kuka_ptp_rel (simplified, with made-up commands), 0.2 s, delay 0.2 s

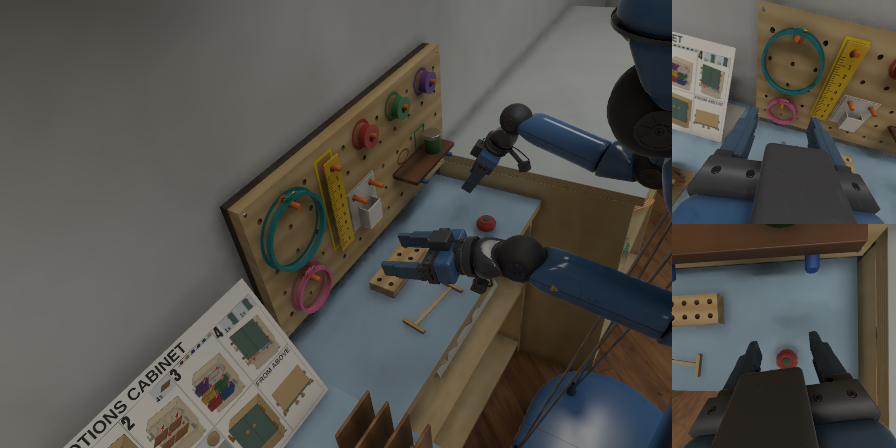R joints 8 -4 105 8 -74 -16, 514 -251 160, 47 6 -88, 13 -99 0, 67. L joints 5 -35 138 -6 -26 6, 433 257 355, 96 13 -24, 13 -99 0, 69. Torso joints 791. Base. Camera 37 819 1016, 53 -56 -64, -80 -57 -17

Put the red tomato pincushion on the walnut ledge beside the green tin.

R: PTP_REL {A1 0.91, A2 -1.43, A3 -3.57, A4 2.21, A5 4.93, A6 -4.01}
L: PTP_REL {A1 -0.08, A2 0.08, A3 -0.05, A4 -0.15, A5 -0.06, A6 0.14}
